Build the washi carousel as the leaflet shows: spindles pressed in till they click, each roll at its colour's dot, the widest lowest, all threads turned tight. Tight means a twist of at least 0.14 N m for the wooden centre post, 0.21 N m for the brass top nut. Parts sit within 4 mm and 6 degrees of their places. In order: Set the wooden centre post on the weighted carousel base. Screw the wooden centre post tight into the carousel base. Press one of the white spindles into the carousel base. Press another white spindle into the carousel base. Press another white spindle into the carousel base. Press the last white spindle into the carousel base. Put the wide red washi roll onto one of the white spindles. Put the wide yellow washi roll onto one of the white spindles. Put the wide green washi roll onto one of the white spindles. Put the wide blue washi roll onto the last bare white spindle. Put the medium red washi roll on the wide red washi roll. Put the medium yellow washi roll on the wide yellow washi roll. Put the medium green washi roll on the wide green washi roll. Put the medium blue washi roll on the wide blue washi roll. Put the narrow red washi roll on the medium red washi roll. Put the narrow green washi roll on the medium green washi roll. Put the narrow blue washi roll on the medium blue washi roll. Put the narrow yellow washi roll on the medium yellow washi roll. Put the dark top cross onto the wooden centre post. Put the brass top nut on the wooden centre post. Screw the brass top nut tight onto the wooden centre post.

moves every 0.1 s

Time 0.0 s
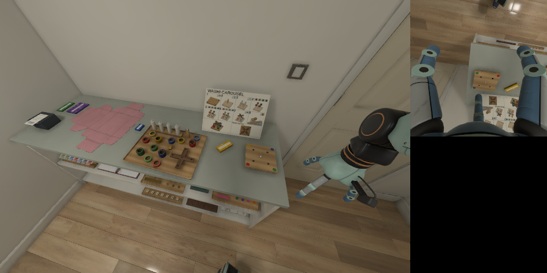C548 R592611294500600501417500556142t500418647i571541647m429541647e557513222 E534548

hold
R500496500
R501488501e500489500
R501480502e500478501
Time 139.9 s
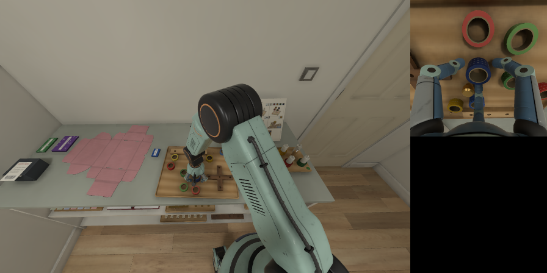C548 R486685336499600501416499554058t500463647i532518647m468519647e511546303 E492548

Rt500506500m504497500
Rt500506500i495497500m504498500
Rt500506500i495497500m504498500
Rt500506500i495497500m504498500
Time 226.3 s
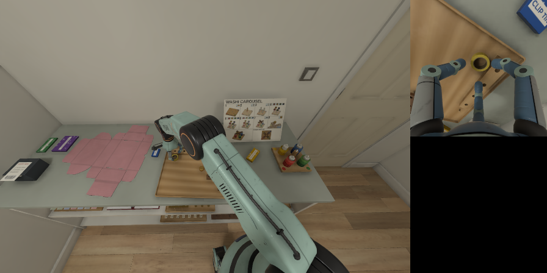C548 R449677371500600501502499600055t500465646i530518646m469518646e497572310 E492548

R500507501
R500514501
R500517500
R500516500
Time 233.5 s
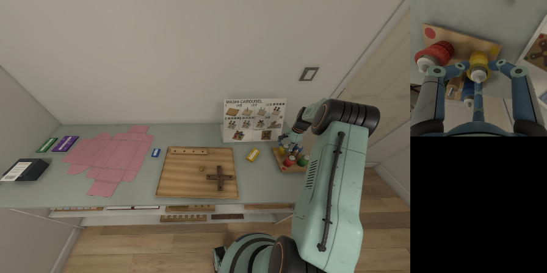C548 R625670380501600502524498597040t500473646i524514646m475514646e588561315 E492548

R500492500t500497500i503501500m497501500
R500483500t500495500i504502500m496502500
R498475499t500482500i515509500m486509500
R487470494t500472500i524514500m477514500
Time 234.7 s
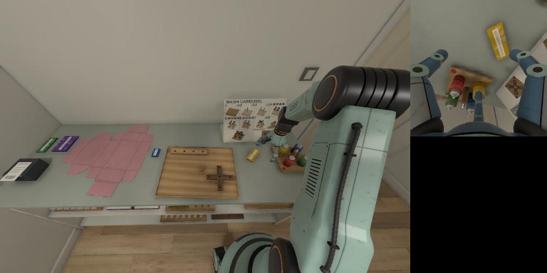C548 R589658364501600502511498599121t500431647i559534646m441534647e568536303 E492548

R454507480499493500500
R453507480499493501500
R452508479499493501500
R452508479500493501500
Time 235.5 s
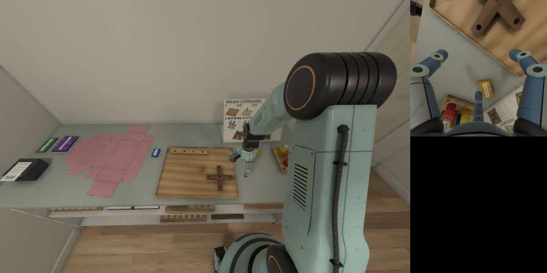C548 R550665346500600502490499600121t500431647i559534646m441534647e548529298 E492548

R453508480500493500500
R453508480500494501500
R454509480499495501500
R459509482499496501500
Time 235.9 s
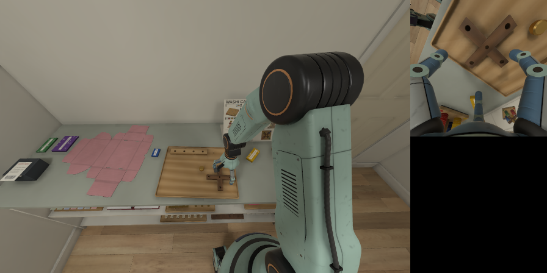C547 R526669336501600501480499598121t500431647i559534646m441534646e536530297 E492548

R465509484500497501500
R473510488500498501500
R483510492
R492506497
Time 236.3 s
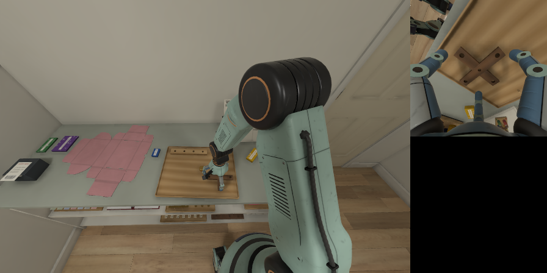C547 R514673331500600501477499597121t500431647i559534646m441534646e529532297 E492548

hold
hold
hold
hold
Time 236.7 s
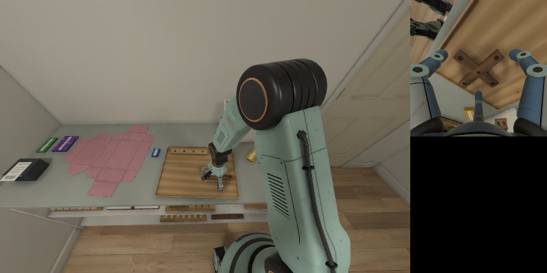C548 R514674331500600501477499597121t500431647i559534646m441534646e528532298 E492548

hold
hold
R500510500
R500519501500499500500
R500522502
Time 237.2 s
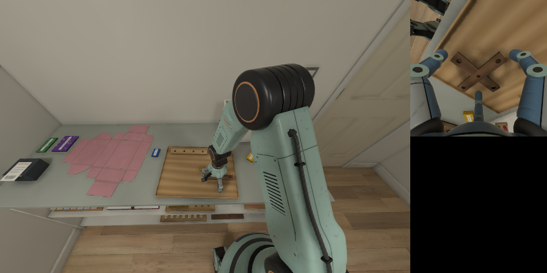C547 R514678331500600501476499597121t500431647i559534646m441534646e527535301 E492548

R500521501
R500516500
R500512499
R500507500
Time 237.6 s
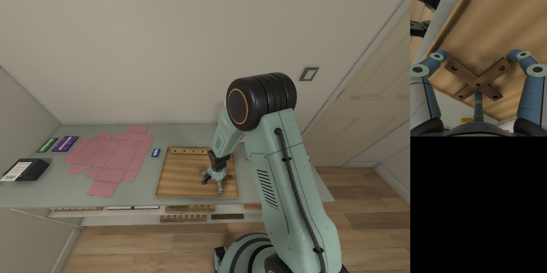C548 R514686331500600501476499597121t500431647i559534646m441534646e525541305 E492548

hold
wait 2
Rt500509500i495497500m505497500
hold
Rt500506500i495497500
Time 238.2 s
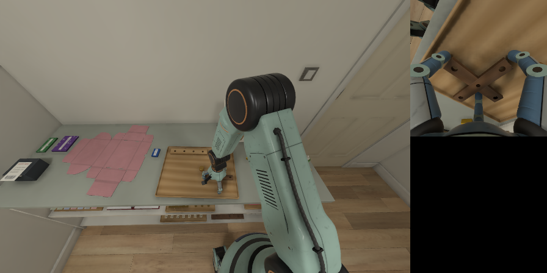C548 R514686331500600501476499597115t500436647i557533646m443533646e525541306 E492548

Rt500501500i495497500m505497500
Rt500495500i495497500m501500500
Ri499500500
Rt500503501i492496501m509495501
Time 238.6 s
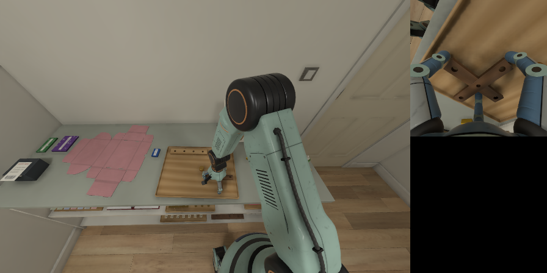C548 R514686331500600501476499597111t500435647i553530646m445532646e525541306 E492548

Rt500513500i484491500m518490500
Rt500518500i477487499m524486499
hold
R500494500i477490498
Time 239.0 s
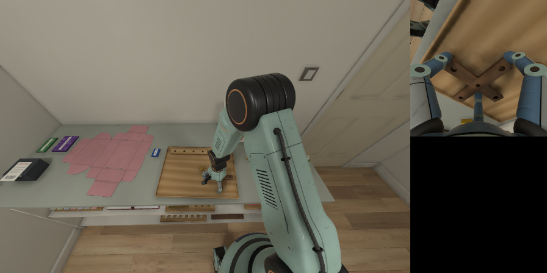C548 R514686331500600501476499597104t500439647i551528647m447530647e525541306 E492548

R500484500m523488499
R508474502500501500500
R520469507500503500500
R533470512500504500500
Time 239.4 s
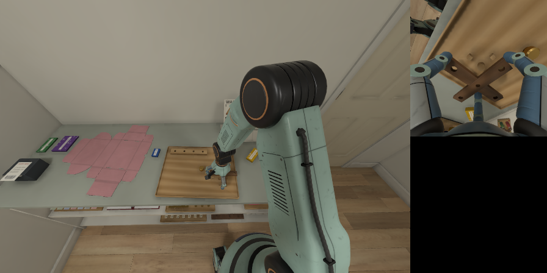C547 R520674333499600501479499598104t500439647i551528647m447530647e531533300 E492548

R542479514500505500500
R547485515499507499500
R549489516499509499500
R548491516500509500500
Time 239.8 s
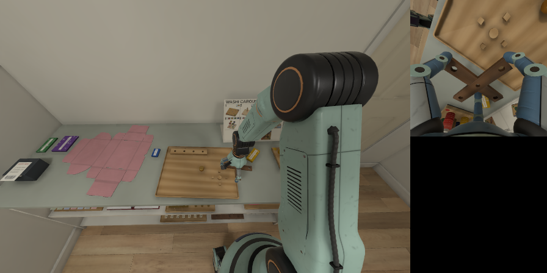C548 R538668339499600500488500599104t500439647i551528647m447530647e543529298 E492548

R549491517500510499500
R548492516500510499500
R548492517500510499500
R549491517500511499500
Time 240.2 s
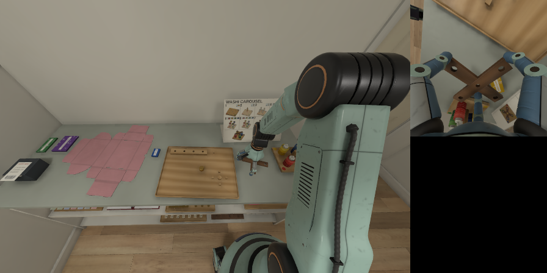C548 R559664346499600500503500600104t500439647i551528647m447530647e554530298 E492548

R548491516500512499500
R549492516501512499500i478491498m524490499
R549492517500511499500
R549491517500511499500
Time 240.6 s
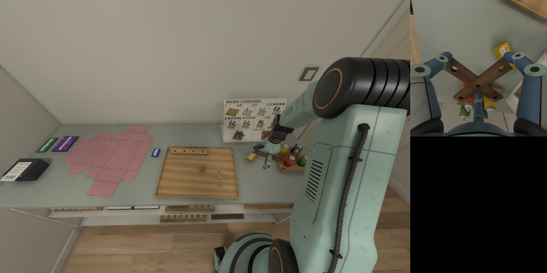C548 R584660354499600500523500597104t500439647i551528647m447530647e565532300 E492548

R548491516500511499500
R548492516500510499500
R549492517500509499500
R549492517501509500500
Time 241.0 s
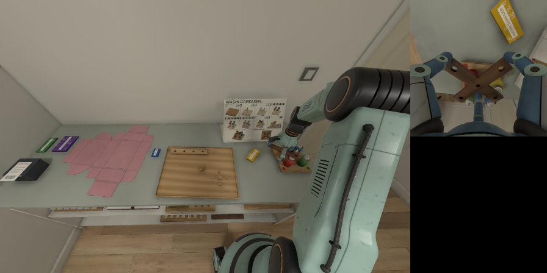C548 R603656361500600500536500593104t500439647i551528647m447530647e575537302 E492548

R549493516501509500500
R547497515500507499500
R541502514500505499500
R531507511500504499500i477492498m523489499
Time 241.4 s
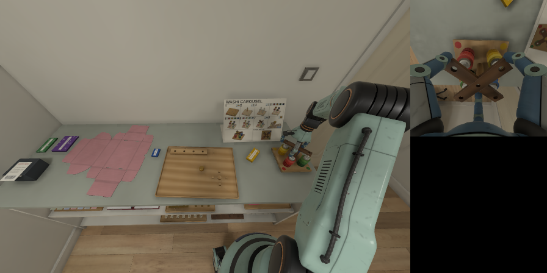C548 R625655368499600500547500588104t500439647i551528647m447530647e585545305 E492548

R519512506
R509511503
R503506501
hold
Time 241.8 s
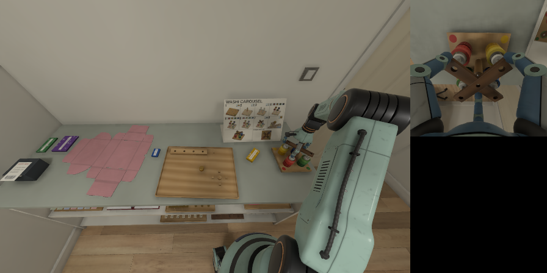C548 R629659369500600500547500588104t500440647i551529647m447530647e589550307 E492548

hold
hold
R499500500501501500500
R499501501501502500500
R499503501
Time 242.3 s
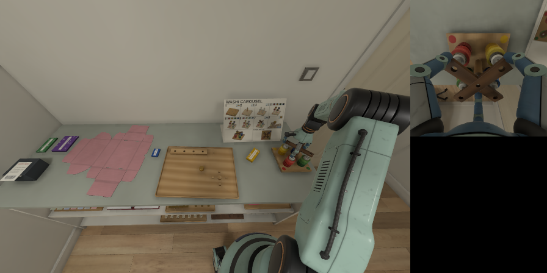C548 R628659369500600501549499587104t500440647i551529647m447530647e588550307 E492548

R499505501
R500505500
R500505500m524490499
R500505500
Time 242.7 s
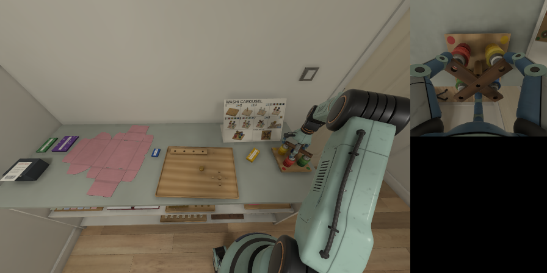C548 R628661370500600501549499587104t500440647i551529647m447530647e589551308 E492548

R500506500
R500506500
R500505500
R500505500
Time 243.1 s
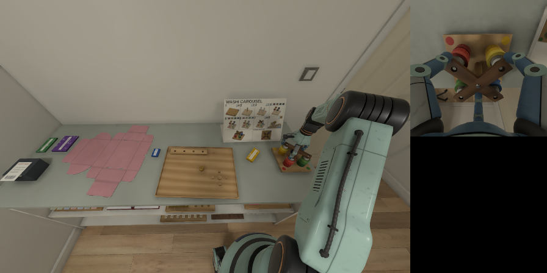C548 R628664370500600501549499587104t500440647i551529647m447530647e589552309 E492548

R500505500
R500504500
hold
hold
Rt500510500i482494499m518493500
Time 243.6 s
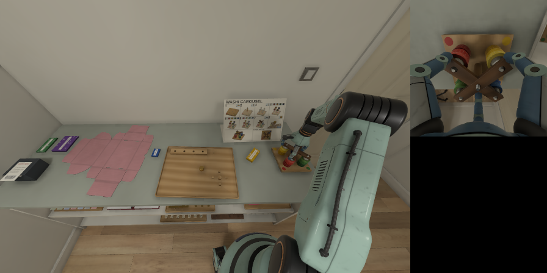C548 R628665370500600501549499587105t500440647i551529647m447531647e589553309 E492548

R500500500t500503500i494498500m506498500
R500499500t500499500i501500500m499500500
R500498500t500497500i503501500m497501500
R500494500t500495500i504502500m496502500
R500490500t500494500i506504500m495503500
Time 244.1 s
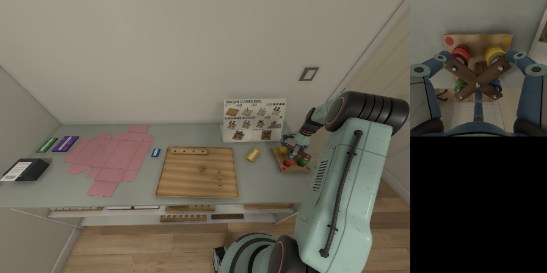C548 R628664369500600501549499587113t500435647i555530647m443532646e589553309 E492548

R500482500t500496500i504504500m497502500
R500477500i502502500m500501500
R500485500
R500495500
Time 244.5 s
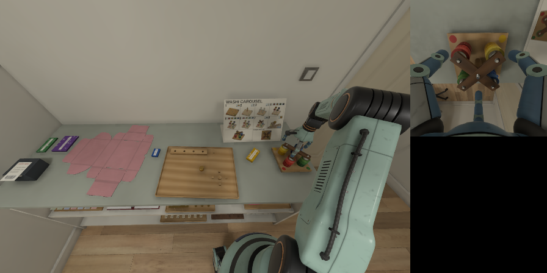C547 R628657370500600501549499587118t500433647i558533647m442534646e588549307 E492548

hold
hold
R492495499499497500500t500513500i490494500m511494500
R482490498500494500500
R468493496500489500500i490494500m511494500
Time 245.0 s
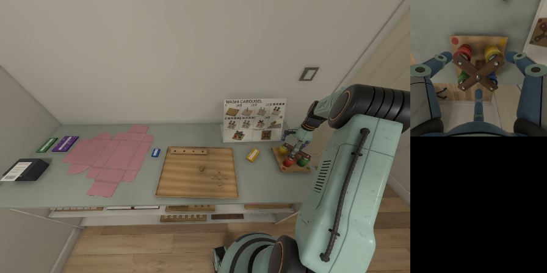C548 R624654369500600501545499589101t500442647i551529647m449530646e585546306 E492548

R457499494500485500500t500504500i490494500m511494500
R452503493500483500500t500503500i489494500m510494500
R450505493500482500500t500504500i490494500m510494500
R451507493499483500500t500507500i490494500m510494500
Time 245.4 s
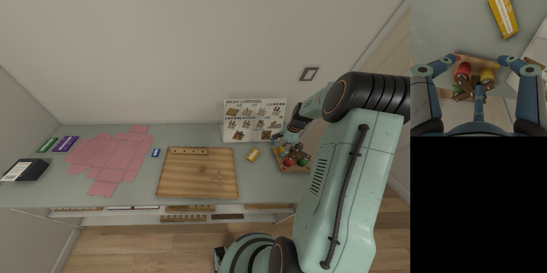C548 R604655366501600501522498598080t500447647i539523647m461523646e575539304 E492548

R451508493499483500500t500508500i489494500m510494500
R450508492500482501500t500511500i489494500m510494500
R450507492500482501500t500512500i495498500m504497500
R451507493500483501500t500512500i496498500m504497500
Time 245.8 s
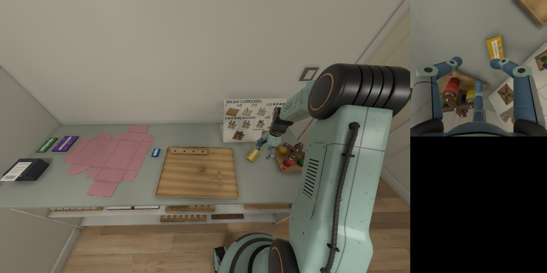C548 R582659363501600501495499600055t500460647i528516647m472517647e565535303 E492548

R451507494500482500500t500502499i497498499
R451507493500482500500t500505498i490494497m510494497
R450508493499483501500t500504499i497498499m503499499
R450508493499483501500t500510498i492496497m508496497
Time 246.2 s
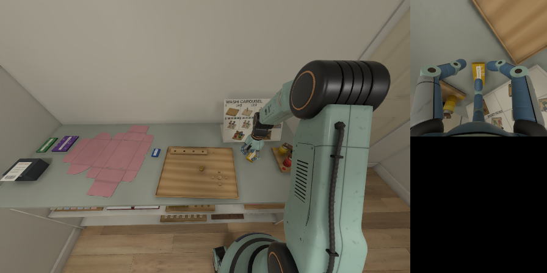C547 R560662360501600501468499595040t500467646i522513645m478513645e554534303 E492548

R451507493500482501500t500502501i504502502m496502502
R451507493500482501500t500501500i499499500m502499500
R451508493500483500500t500498501i506503502m495503502
R451508493500483500500
